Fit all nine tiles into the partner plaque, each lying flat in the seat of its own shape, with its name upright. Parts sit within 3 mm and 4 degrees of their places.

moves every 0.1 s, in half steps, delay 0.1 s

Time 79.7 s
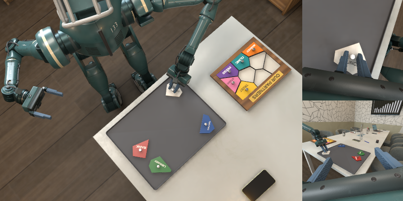C573 R370813342596507473475473407110e303836425 L495875377468587461422500563022e543800461

hold
hold
L500500500500500500485
hold
hold
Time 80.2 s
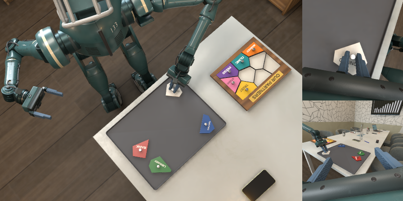C573 R370813342596507473475473407110e303836425 L495876377468587461422500563014e543800461

hold
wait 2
L500480500
L504462500500498500500
L523448503500490500500
L546444505500480500500
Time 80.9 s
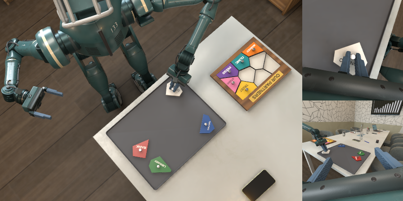C573 R370813342596507473475473407110e303836425 L495872377469587461422500562013e543799462

L574454508500468500500
L597470511500458500500
L610484513500452500500
L613494516500450500500
L610500517500452500500
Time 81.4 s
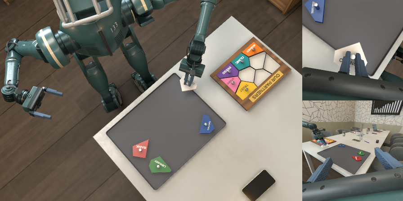C573 R370813342596507473475473407110e303836425 L517862380483586453406500534013e539797478

L613500516501452498500
L611500516501452498500
L612500518500452500500
L612500518500452500500
L612500518501452498500
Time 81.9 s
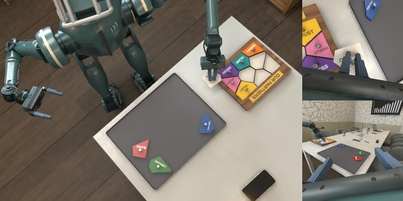C573 R370813342596507473475473407110e303836425 L547862385505587450401499489013e537797485

L612498518501452498500
L613498521499452497500
L611500520499452497500
L607502518501452498500
L590510516500460500500
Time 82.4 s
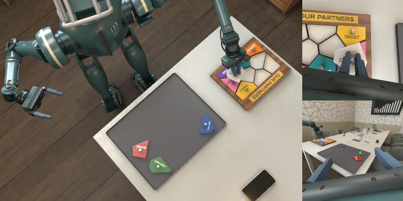C573 R370813342596507473475473407110e303836425 L578862391527587458416500446013e538797482

L567518514500470500500e511498474
L534526508501484498500e507498481
L511526501e505500489
L498518499e504502496
L498504499e500500500
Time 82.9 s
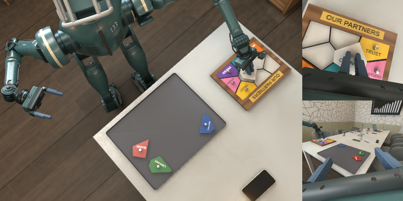C573 R370814342596507472475473407110e303836426 L593867394536587466431500428013e540797476

Le500500500
hold
L500502500
L499514502
L497528501
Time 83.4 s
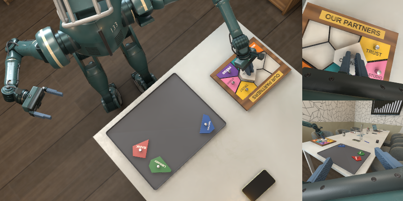C573 R370813342596507473475473407110e303836425 L593868394536587465430500428013e540797476

L497526501
L500518500
L500512500
L500510500
L500506500
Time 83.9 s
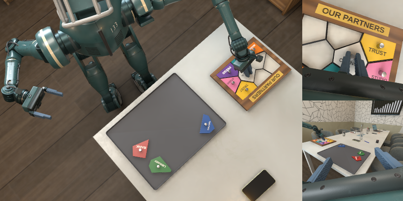C573 R370813342596507473475473407110e303836425 L593874394536587465430500428013e540798474

hold
hold
L500500500500500500510
L500500500500500500509
L500500500
hold
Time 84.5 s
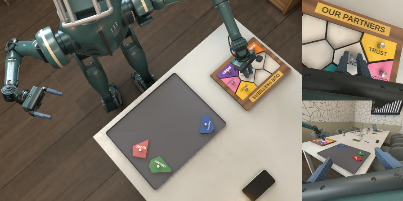C573 R370814342596507473475473407110e303836425 L593874394536587465430500428022e540798474

L500490500500502500510
L500472500
L492458489500506500500
L474452471498516499500
L456454449498528499500
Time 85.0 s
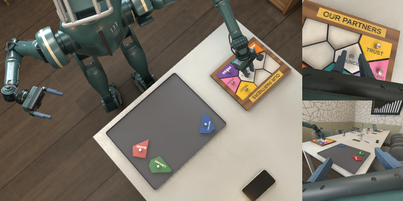C573 R370813342596507473475473407110e303836425 L592869393535587464429500430032e540797476

L440470432498540499500
L429484419496548498500
L423496417496550498500e511496461
L423498417496552498500e512494454
L425498418496550498500e508498448
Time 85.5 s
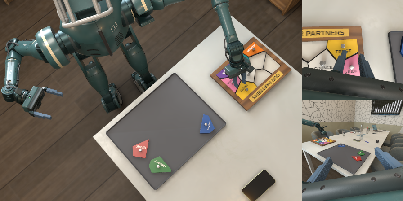C573 R370813342596507473475473407110e303836425 L576862374520585451408500461032e542796470

L424500419496550500500e508500444
L422500418495550502500
L422500418496550500500
L422500423496550500500
L425502426495548502500
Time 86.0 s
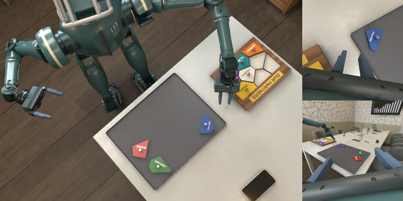C573 R370813342596507473475473407110e303836425 L555862351495583444400500508032e543797453

L433504433496544503500
L446512446497536501500
L464524464498524499500
L480524481498512499500
hold
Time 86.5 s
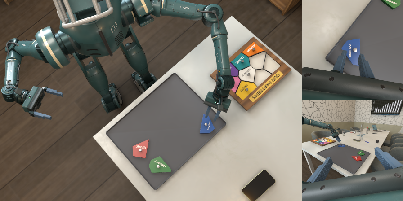C573 R370814342596507473475473407110e303836425 L539865335475581447410500543032e541802436

L500502500
L500500500500500500500
hold
L500500500
L494506495
L484518483
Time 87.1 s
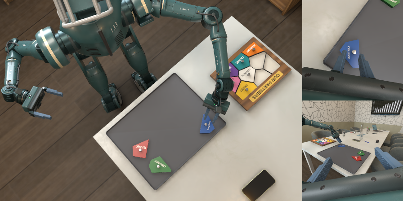C573 R370813342596507473475473407110e303836425 L538866334474581447411500545032e541803435

L479530478
L486540484
L493540492500500500490
L499528497
L500516500
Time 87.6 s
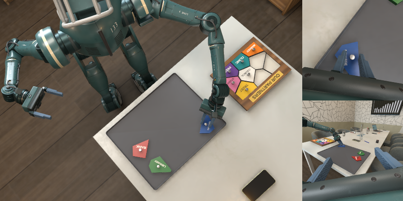C573 R370813342596507473475473407110e303836425 L534874330474581448411500545027e539807430

hold
hold
L500500500500500500485
hold
hold
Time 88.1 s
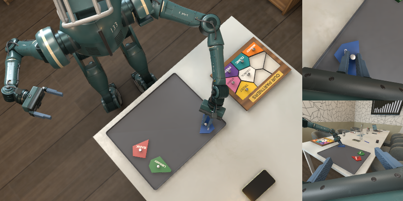C573 R370813342596507473475473407110e303836425 L534876330474581447411500545014e539808429

hold
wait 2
L500482500
L504462502500498500500
L519448512500484500500e512462524
L535446520500470500500
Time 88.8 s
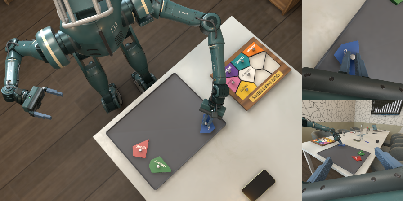C573 R370813342596507473475473407110e303836425 L535872330474581447410500544013e539806430

L552454531500456500500
L561470540500446500500
L565482544499442502500
L565488544499440502500
L565494544500440500500
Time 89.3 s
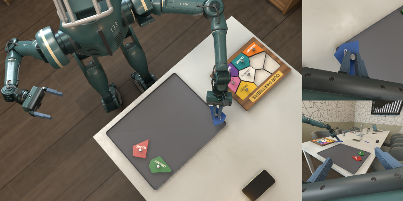C573 R370813342596507473475473407110e303836425 L548862339498581441400500504013e543796443

L565496544500440500500
L566498547500440500500
L565500548500440500500
L565500548500440500500
L565500548500440500500e499496506
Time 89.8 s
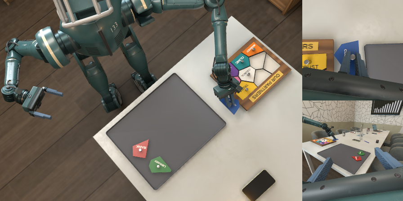C573 R370813342596507473475473407110e303836425 L566861352529581449414500450013e543794452

L564500550501440498500e500494500
L563498552499440497500e500498500
L563500552498440499500e500500491
L561500553500442500500
L559498552500442500500
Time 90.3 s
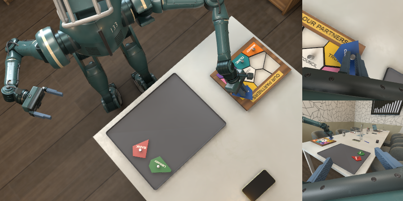C573 R370813342596507473475473407110e303836425 L584862367552581473455499411013e543794452

L557500551500442500500
L557500551500440500500
L556498553500440500500
L555498555501442498500
L553500551501444498500
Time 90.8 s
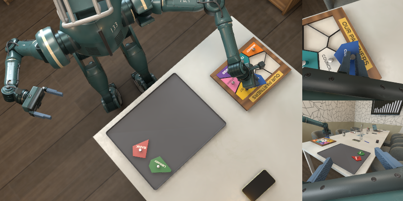C573 R370813342596507473475473407110e303836425 L600862381558581505510499400013e543795446

L544510542500452500500
L533518532500464500500
L520526519501480498500
L506526505
L500516500
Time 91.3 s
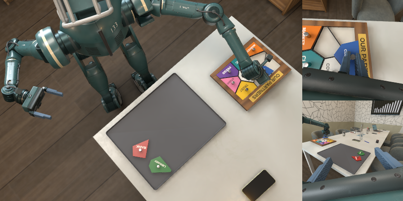C573 R370813342596507473475473407110e303836425 L610865392552581527547500412013e542799437

L498504499500500500500
hold
L500500500
L500502500
L500518500
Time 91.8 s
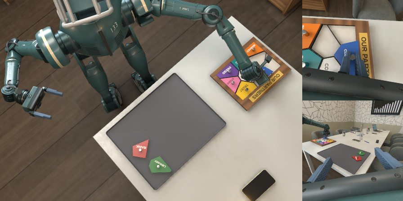C573 R370813342596507473475473407110e303836425 L610868392552581528547500412013e541800436

L500532500
L500530500
L500520500
L500510500
L500508500
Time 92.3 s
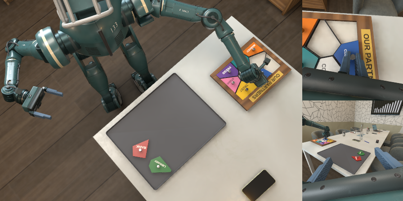C573 R370813342596507473475473407110e303836425 L610874392552581528547500412013e541803434

L500506500
hold
hold
L500500500500500500510
L500500500500500500509
L500500500
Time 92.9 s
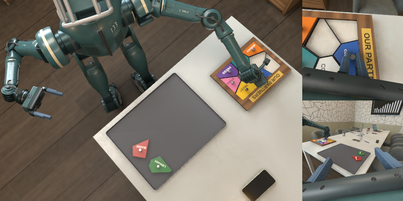C573 R370814342596507473475473407110e303836425 L610875392552581528547500412019e541804434

hold
L500490500500500500510
L500472500
L488456492500506500500e507470517
L470450476500514500500e508462520
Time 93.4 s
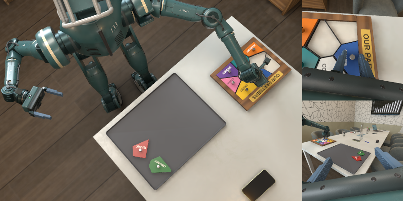C573 R370813342596507473475473407110e303836425 L610872392552581527547500412032e541802435

L451456460500524500500
L431472441501534498500
L420488433501540498500
L415494428502542501500
L414500430502542501500
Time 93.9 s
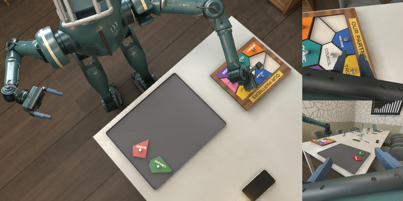C573 R370814342596507473475473407110e303836426 L595862379558580513523499403032e542795440

L413502427500544500500
L413502427500542500500e495494479
L413500429500542500500e494492472
L413500429500542500500e493492474
L413500429500542500500
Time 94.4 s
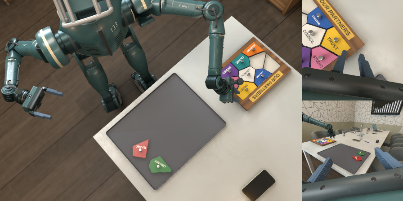C573 R370814342596507473475473407110e303836425 L571862359559580490482500402032e542794436

L411500428498542499500
L409500427498542499500
L410502430500542500500
L410500430500542500500e483496458
L409500432500542500500e481496457
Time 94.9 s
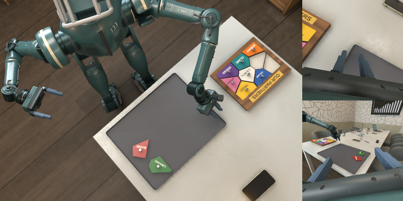C573 R370813342596507473475473407110e303837425 L547862339551579467445500416032e539794426

L407500431500544500500e477498453
L409502432500542500500e476502454
L410498430497542501500e472500453
L407498431497542501500
L408500434498542499500
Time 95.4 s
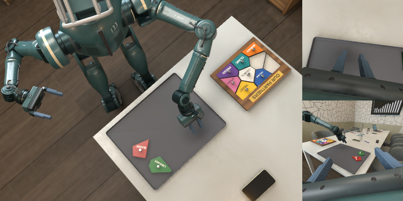C573 R370813342596507473475473407110e303836425 L522862320534579449416500445032e532793412

L406500433500544500500
L406500433500542500500
L407500435497542501500e455504451
L405500434497544501500
L413500438498540499500
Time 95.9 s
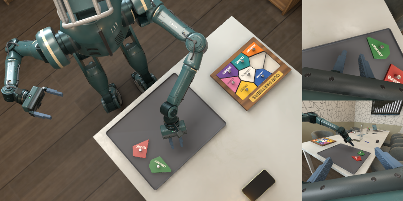C573 R370813342596507473475473407110e303836425 L496862301511578439402500482032e521795399

L418502445500536500500
L435506456500530500500
L455516469498522499500
L475520483499512502500
L490510493499504502500
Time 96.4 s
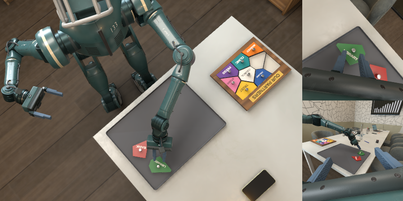C573 R370814342596507472475473407110e303836425 L477864287492578438401500514032e508801388

hold
hold
hold
hold
L502512483
L500526469
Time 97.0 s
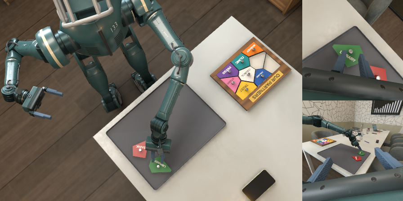C573 R370813342596507473475473407110e303836425 L475865286490578438401500515032e507802387

L498540472
L498542486500500500490
L500536496
L501524498
hold
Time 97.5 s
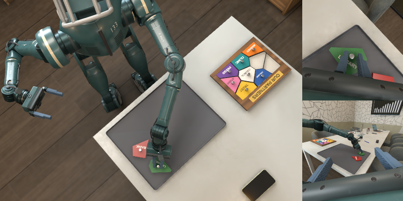C573 R370813342596507473475473407110e303836425 L475875281490578438401499515022e499810384

hold
L500500500501500498485
hold
hold
hold
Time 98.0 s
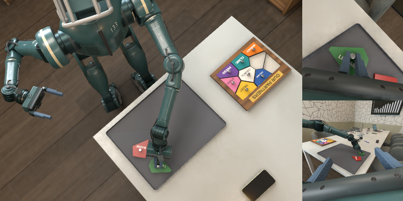C573 R370813342596507473475473407110e303836425 L476876281490578438401500515013e498810384

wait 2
L500482500
L503462504
L519446516500496500500
L537444534499490502500
L556456553499484502500
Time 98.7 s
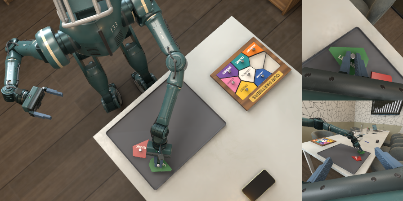C573 R370814342596507473475473407110e303836425 L477869282491578438401500514012e503805385

L573472568500480500500e578454550
L580486576500480500500e577464561
L581494579500478500500e571476567
L581500579502478501500e562486567
L584502578502478501500e558490572
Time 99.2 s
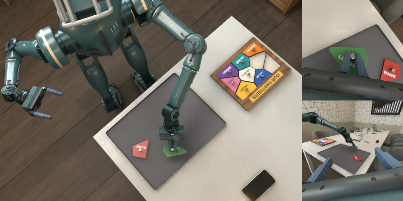C573 R370813342596507473475473407110e303836425 L496862301502577437400500496012e523795400

L584502578500478500500e553496573
L584502578500478500500e548496578
L579500578500478500500e539496573
L581500579500478500500e534496575
L582500577502478501500
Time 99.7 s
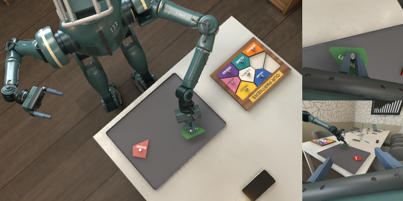C573 R370814342596507473475473407110e303836426 L518862322515577439403500476012e537793421

L582500577502478501500
L579500578500478500500
L579502578501478498500e515502577
L579500578501478498500e510496579
L581500579500478500500e505498574
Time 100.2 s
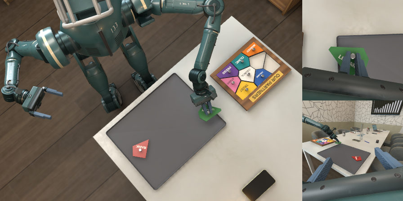C573 R370813342596507473475473407110e303836425 L540862344528578443410500456012e543794444

L579502578500478500500
L581500579500478500500
L581500579500478500500
L583500580500478500500
L581500579502478501500
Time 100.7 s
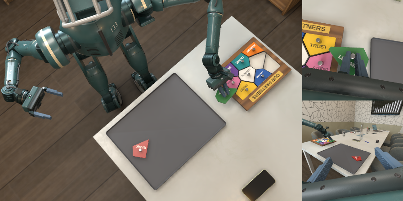C573 R370814342596507473475473407110e303836425 L562862366539577450421499438012e543795465

L578500580502478501500
L578500580501478498500
L579500578501478498500
L581498579500478500500
L578498580500478500500
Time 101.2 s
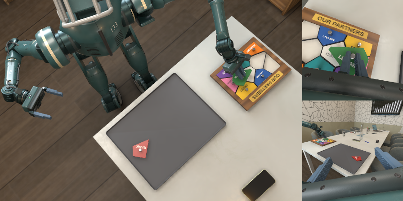C573 R370813342596507473475473407110e303836425 L584862389548578460436500423012e539796480

L579500583500478500500
L578502577500478500500
L564510564501482498500
L548518551501486498500
L525524526
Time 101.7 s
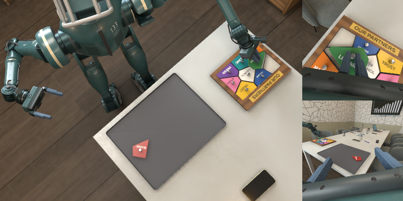C573 R370813342596507473475473407110e303836425 L604863410555578470452500412012e536797486

L507528508
L500518500
hold
hold
hold
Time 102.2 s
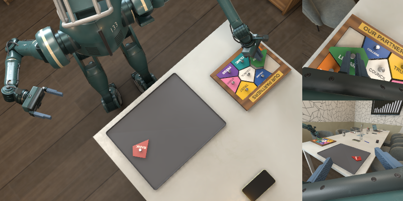C573 R370813342596507473475473407110e303836425 L608868413556578472455500411012e536797485

L501512498
L503522499
L502524501
L500518500
L500512500
